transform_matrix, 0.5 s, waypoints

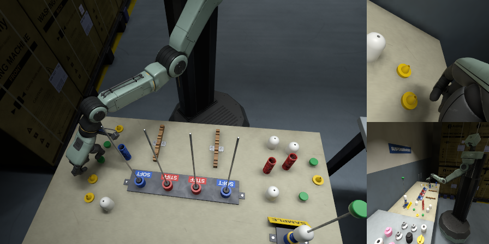R 153 -746 65, -11 -3 -99, 23 -97 0, 25, tips 22 25 129, 22 87 130, 8 52 89, -13 49 80. Base. Camera 712 -630 888, -48 28 -83, 60 79 -8
matrix: 0.967 0.230 -0.110 0.153 0.228 -0.973 -0.027 -0.746 -0.113 0.001 -0.994 0.065; gripper: 0.025; thumb: 0.022 0.025 0.129; index: 0.022 0.087 0.130; middle: 0.008 0.052 0.089; ring: -0.013 0.049 0.080
base: 0.000 0.000 0.000

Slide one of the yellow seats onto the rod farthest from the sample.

matrix: 0.942 -0.215 0.259 0.156 -0.206 -0.977 -0.062 -0.765 0.266 0.005 -0.964 0.052; gripper: 0.026; index: 0.022 0.088 0.130
base: 0.000 0.000 0.001
